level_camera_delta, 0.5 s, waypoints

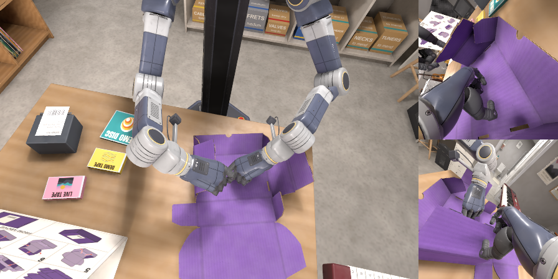R 47 612 223, 21 98 -3, 97 -21 -15, 26, tips 16 19 106, 16 76 108, 6 44 74, -10 41 66, -21 39 60. L 150 716 279, 0 99 -15, 99 2 16, 26, tips 16 -18 106, 16 -75 107, 6 -43 75, -10 -40 66, -22 -39 59. Base. Camera 1475, 5 86 50, 100 -5 0

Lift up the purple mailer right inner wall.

R483491477502495509501t500500500i500500500m500500500r500500500l500500499 L505520501501500498498t504500502i500505502m500500500r500500500l500500500 B500500500
